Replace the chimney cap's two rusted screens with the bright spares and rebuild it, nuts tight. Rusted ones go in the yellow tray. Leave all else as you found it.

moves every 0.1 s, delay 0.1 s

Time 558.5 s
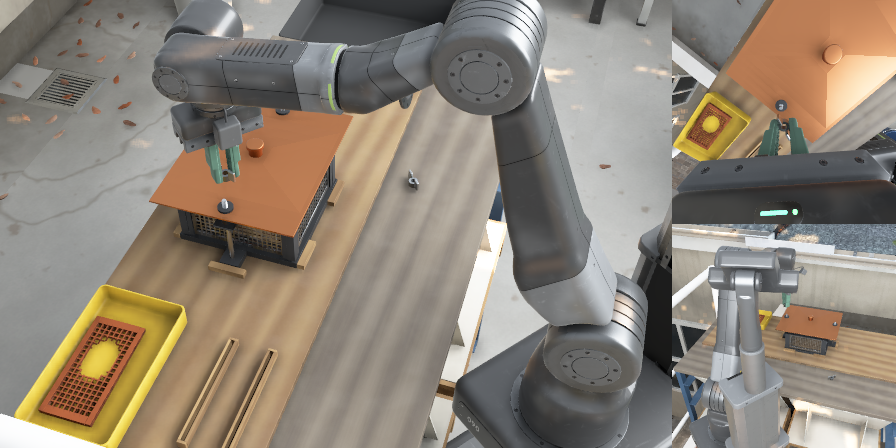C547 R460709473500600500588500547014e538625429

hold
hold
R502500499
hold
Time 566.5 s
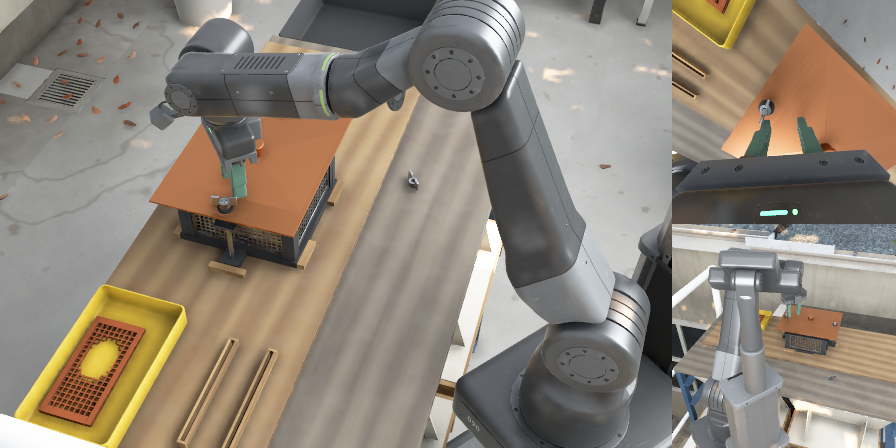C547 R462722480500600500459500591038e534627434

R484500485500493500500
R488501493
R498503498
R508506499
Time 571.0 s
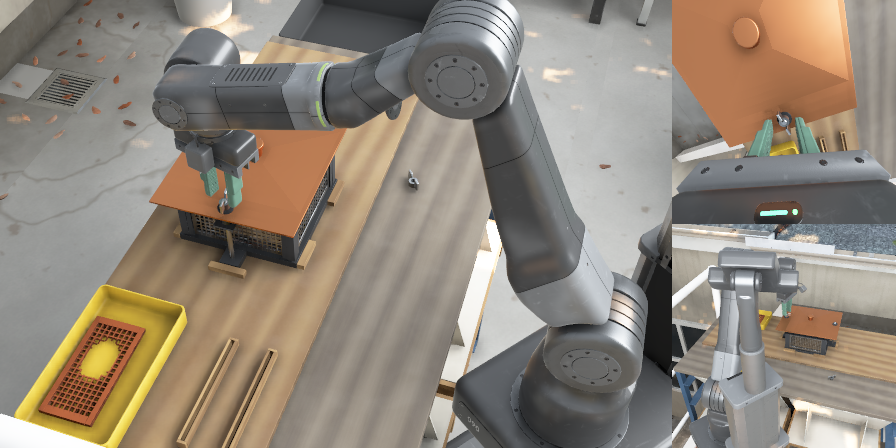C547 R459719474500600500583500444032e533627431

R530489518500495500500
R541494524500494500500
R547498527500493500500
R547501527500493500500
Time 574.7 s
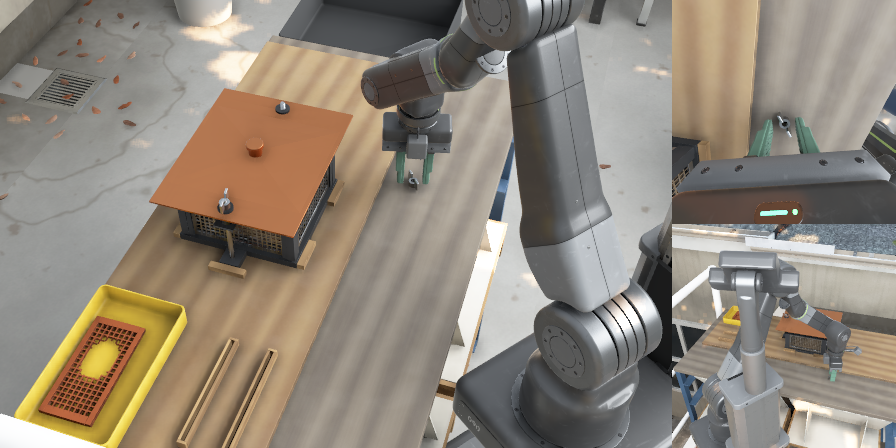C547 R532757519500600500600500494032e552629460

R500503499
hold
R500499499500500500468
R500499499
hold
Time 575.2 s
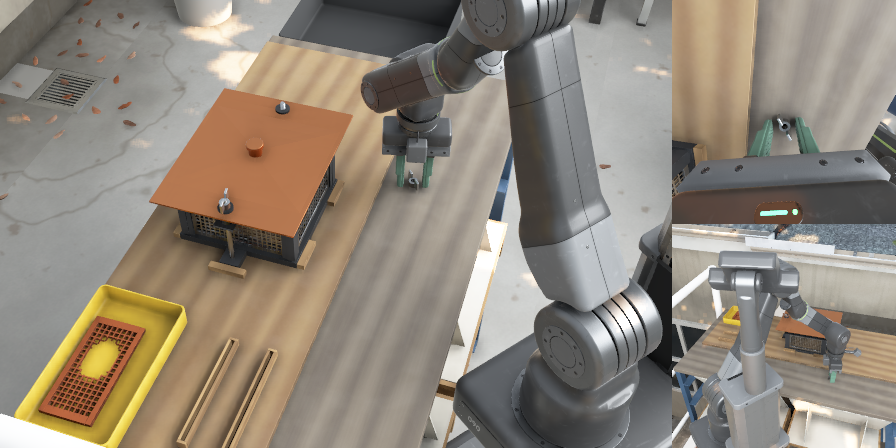C547 R532758519500600500600500494032e551630461

hold
hold
hold
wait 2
R500490499
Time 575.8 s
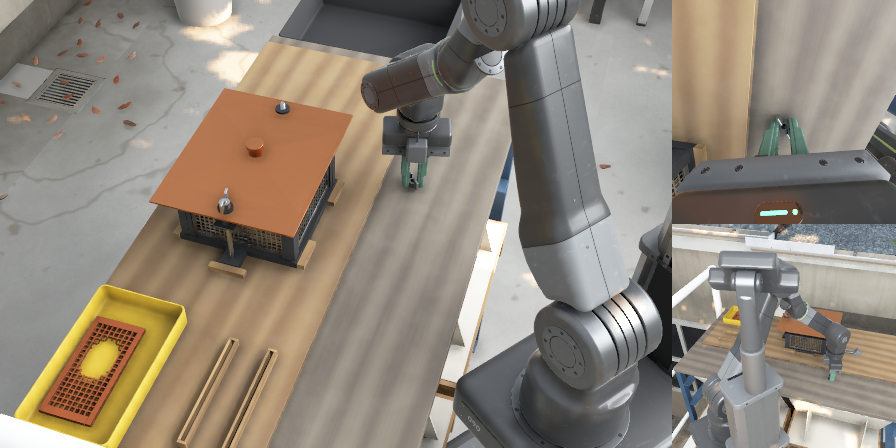C547 R532758519500600500600500494014e551630461

R499479499
R498466499500499500500
R496457500500498500500
R491450501500497500500
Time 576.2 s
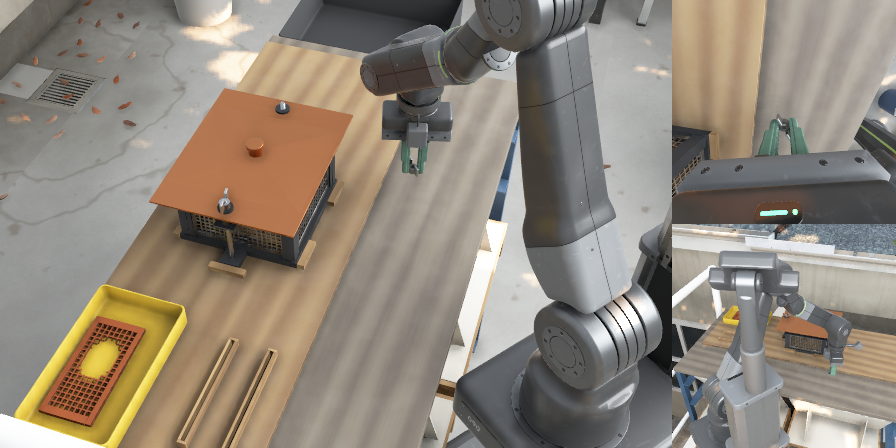C547 R532748519500600500600500495014e554627456

R486448501
R480450502500498500500
R475453504500497500500
R468458506500497500500
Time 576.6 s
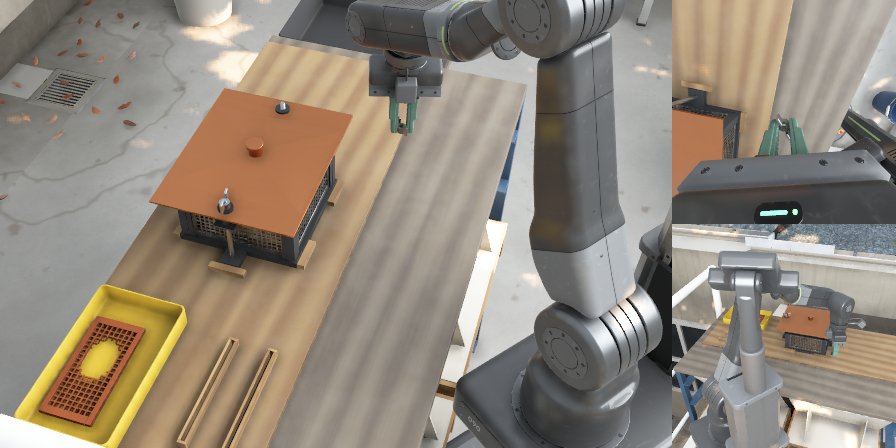C547 R525726520500600500600500498014e558622447

R461464507500497500500
R455471507500497500500
R452477508500497500500
R450485508500498500500
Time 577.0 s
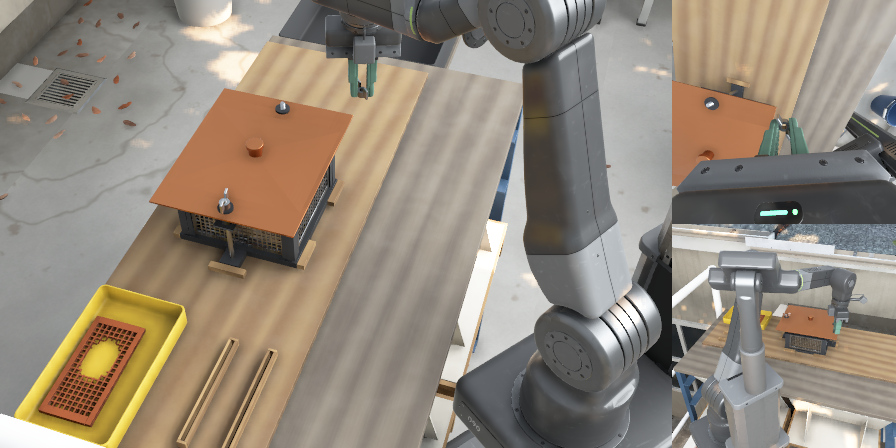C547 R507711524500600500600500503014e554623447

R449490509500498500500
R451495508500498501500
R457499507500498501500
R468504505
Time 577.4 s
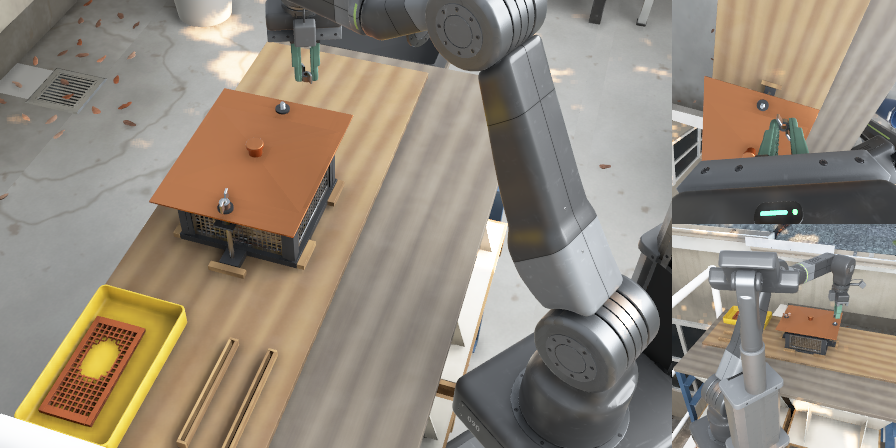C547 R486708528500600500600500506014e541630454

R479508504501499500500
R490509501
R497508500
R500504499500500501500
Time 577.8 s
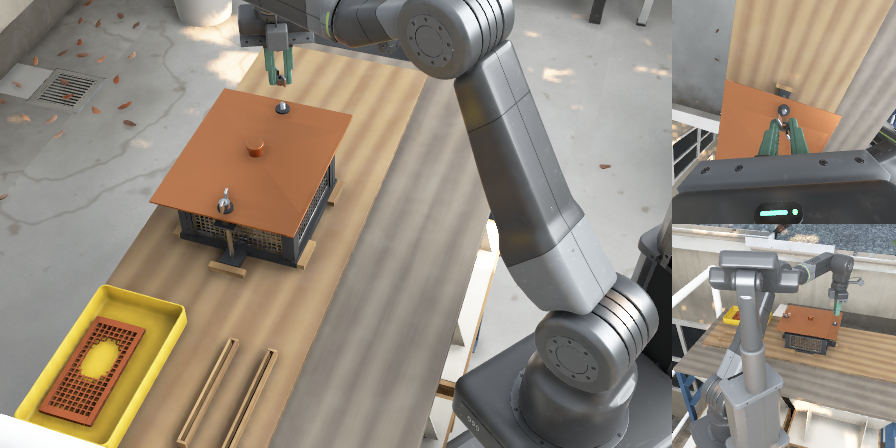C547 R478711529501600500600499507014e534635457

hold
hold
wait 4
R501506500
R502512500
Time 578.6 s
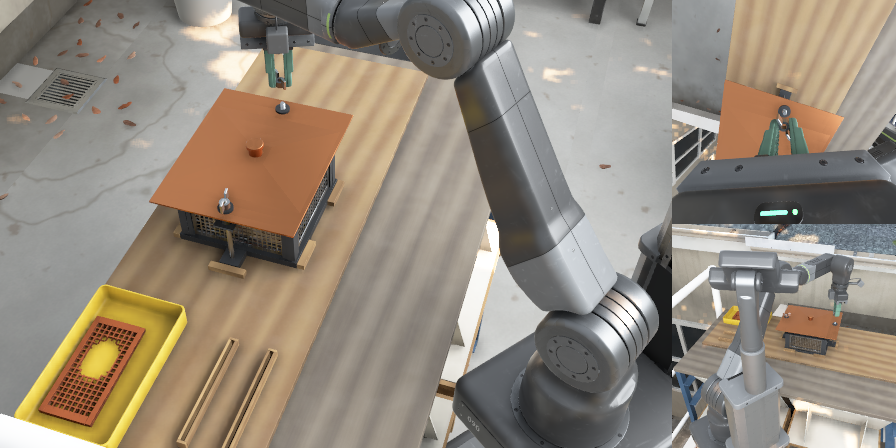C547 R478712529500600500600500507014e534635457

R502516500
R501517499
R500516499
R500514499
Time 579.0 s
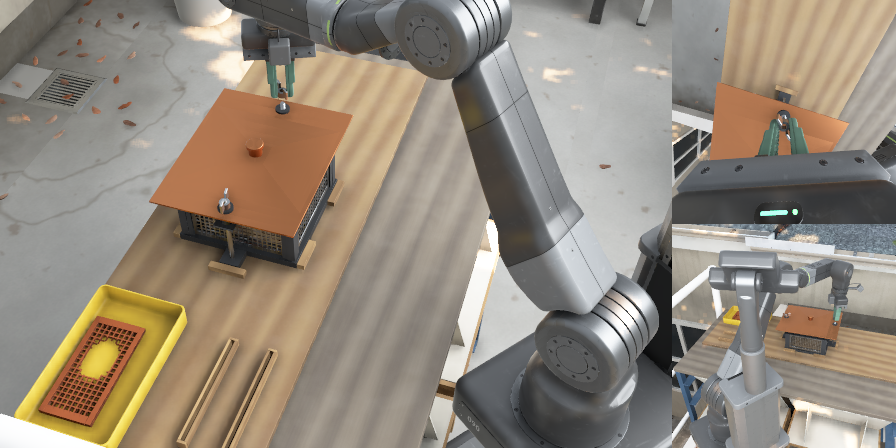C547 R478718530500600500600500507014e533636458

R501510499
R501506499
R501502499
hold
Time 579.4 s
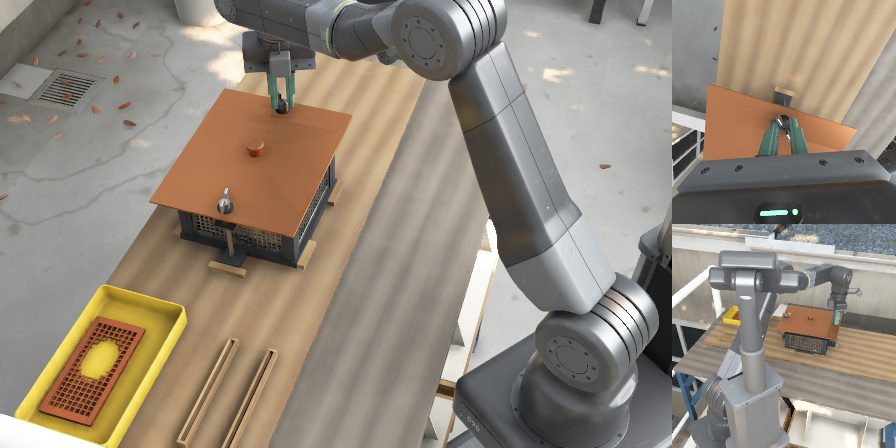C547 R478723530500600500600500507014e532637459

hold
R501502499500518500500
R501502499500536500500
R501502499500543500500
R501502499500541500524
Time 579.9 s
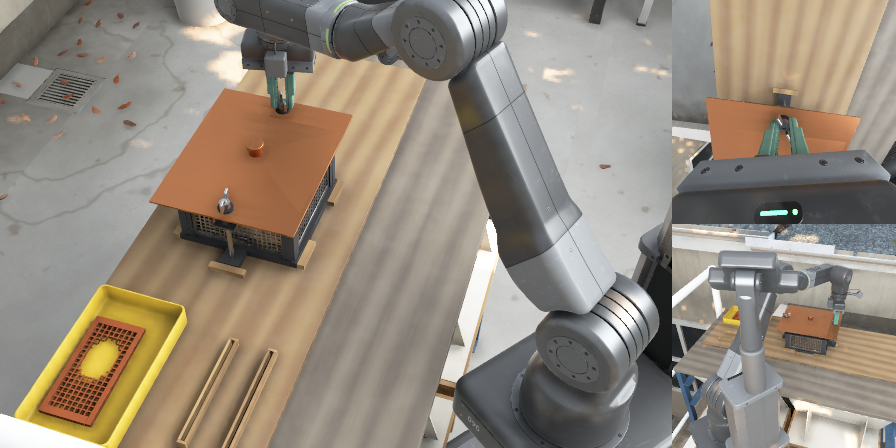C547 R478723530500600500598500482014e532637459

R501502499500526500500
R501502499500510500500
hold
R501497499
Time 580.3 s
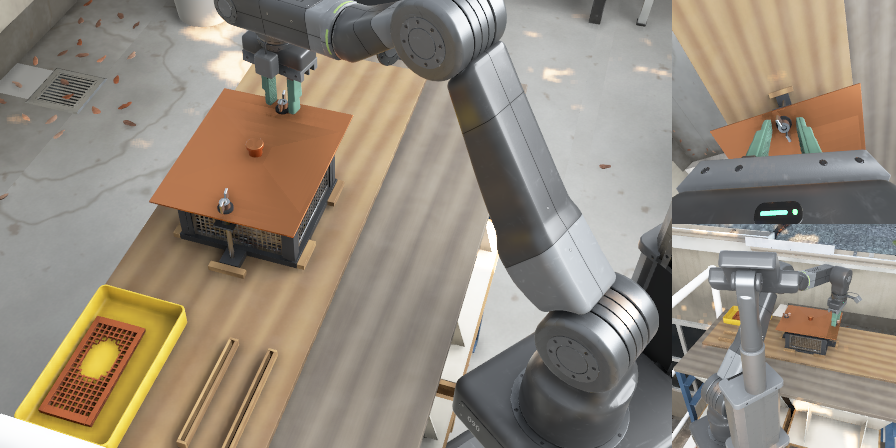C547 R478724530500600500584500446038e532637459

R501493499
R503491499500499500500
R512493505500495500500
R520497512500490500500
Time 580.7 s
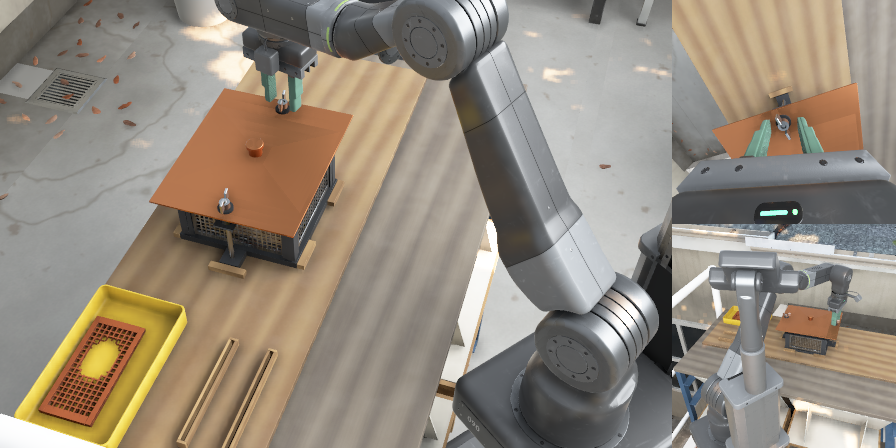C547 R478722529500600500584500446038e533637459

R523500507500488500500
R522500496500488500500
R516499484500487500500
R507499478500487500500
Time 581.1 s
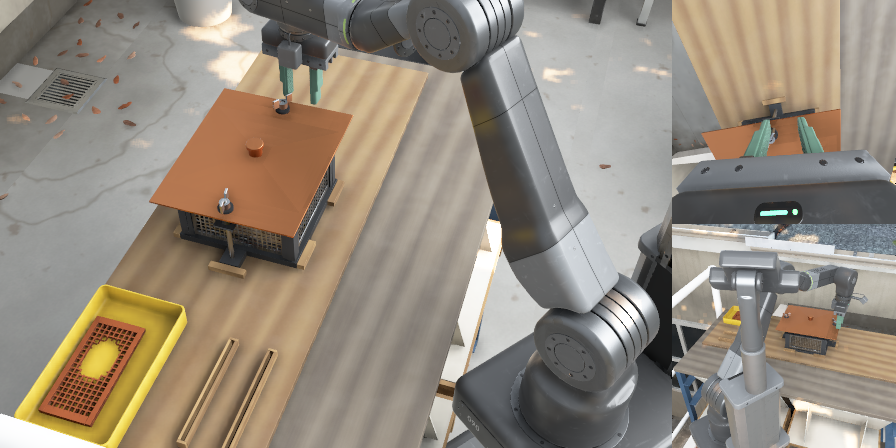C547 R487721532500600500592500460038e537634459

R495499476500488499500
R487500479500488499500
R481500490500487500500
R479500501500487500500
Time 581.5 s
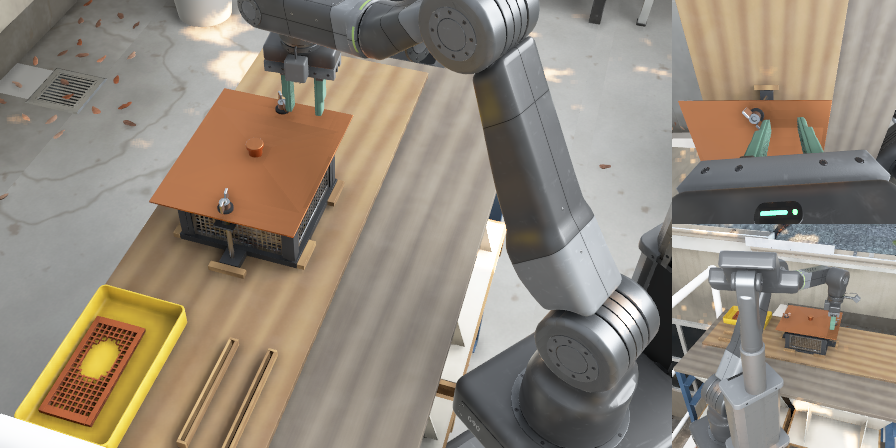C547 R486721523500600500598500478038e539631453

R482500514500488500500
R488500523500487500500
R499500528500487501500
R508499527500488501500
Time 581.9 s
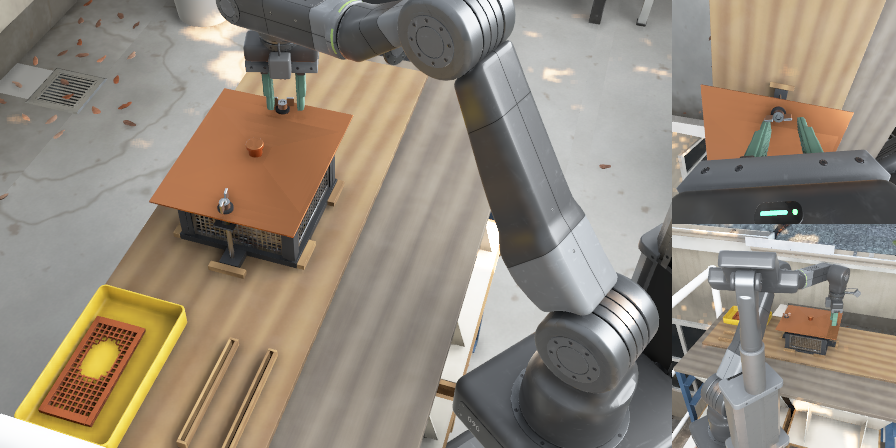C547 R479722528501600500600499497038e533636458

R516499519500488500500
R521499508501488500500
R521499495501488500500
R519499484500488500500
